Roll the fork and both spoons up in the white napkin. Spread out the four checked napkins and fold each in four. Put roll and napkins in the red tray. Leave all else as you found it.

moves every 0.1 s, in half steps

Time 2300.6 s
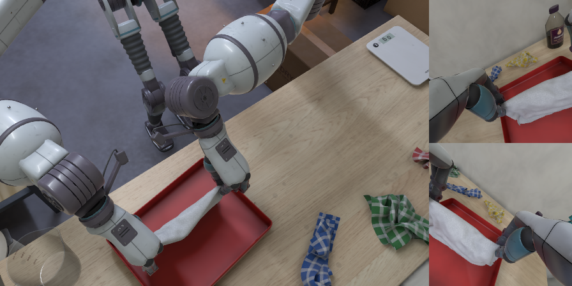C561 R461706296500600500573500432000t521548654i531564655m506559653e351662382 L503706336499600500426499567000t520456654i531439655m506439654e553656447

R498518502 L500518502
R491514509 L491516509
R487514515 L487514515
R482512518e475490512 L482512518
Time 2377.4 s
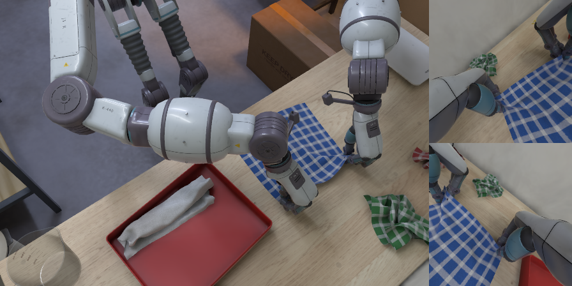C561 R545731339491599512569515430000t518552653i530562655m504560654e418678373 L589731370492599513458485589000t518446653i531436655m506436656e599663501

R502502500499508506500 L516500498504504500500
R502502500500506504500 L514502499
R500500500 L506502501502502498500
hold
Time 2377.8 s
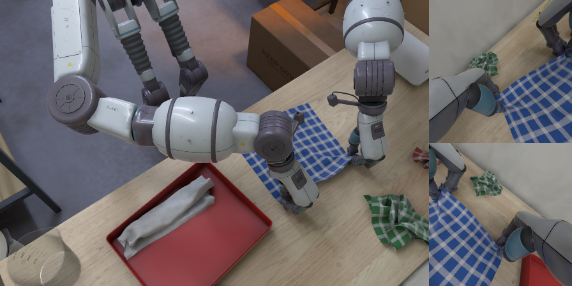C561 R545731339489599513566517427000t518552653i530562655m504560654e421677373 L592732370493598516460483590000t518446653i531436655m506436656e599663500

L500498500500500500500
hold
L500500500
hold
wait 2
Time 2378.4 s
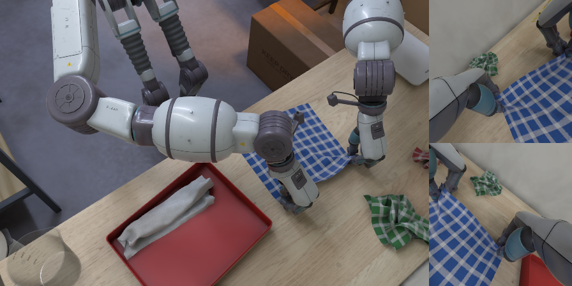C561 R545731339489599513566517427000t518552653i530562655m504560654e420677373 L592732370493598516460483590000t518446653i531436655m506436656e599663500

R498486504500500498500 L498486504498500500500
R495472508498500498500 L497472508496500500500e509484515
R491460513496502496500 L495458514494500499500e512478521
R488456519497502494500 L491454515494502501500e513482527
